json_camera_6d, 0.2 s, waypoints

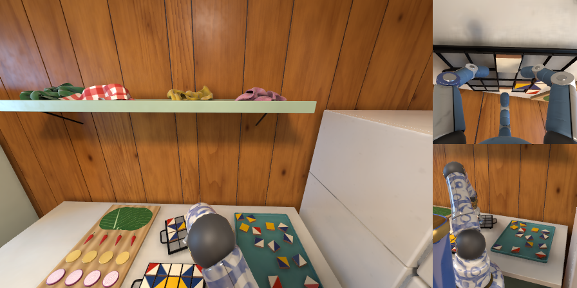R -113 457 802, -17 69 71, -97 -23 -1, 60, tips 0 -39 141, 33 20 140, -31 18 139. Base. Camera 768, 0 -94 -35
{"arm": {"position": [-0.113, 0.457, 0.802], "rotation": [-0.154, 0.692, -0.706, -0.974, -0.226, -0.009], "gripper": 0.060, "thumb": [0.000, -0.039, 0.141], "index": [0.033, 0.020, 0.140], "middle": [-0.031, 0.018, 0.139]}, "base": [0.000, 0.000, 0.000]}

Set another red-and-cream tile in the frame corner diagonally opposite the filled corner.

{"arm": {"position": [-0.046, 0.459, 0.767], "rotation": [-0.155, 0.699, -0.698, -0.975, -0.221, -0.004], "gripper": 0.060, "thumb": [0.000, -0.038, 0.140], "index": [0.033, 0.020, 0.140], "middle": [-0.033, 0.019, 0.140]}, "base": [0.000, -0.001, 0.000]}
